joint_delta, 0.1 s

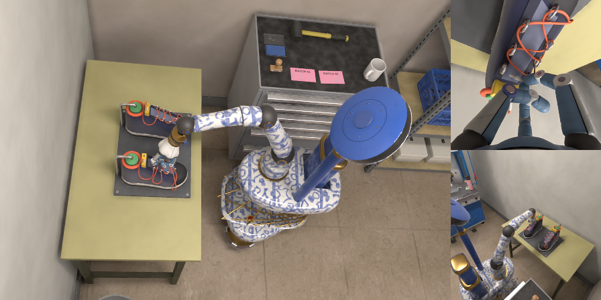R joints 6 22 20 77 7 57 -91, 630 144 181, 38 30 -88, -21 95 24, 14, tips 0 28 102, 8 1 135, -8 1 135. Torso joints 350. Base. Camera 627 930 1962, -14 -44 -89, -99 -2 17

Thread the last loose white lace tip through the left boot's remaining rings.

R503512499496504495501486t500500500i490498494m510498494 B500500500
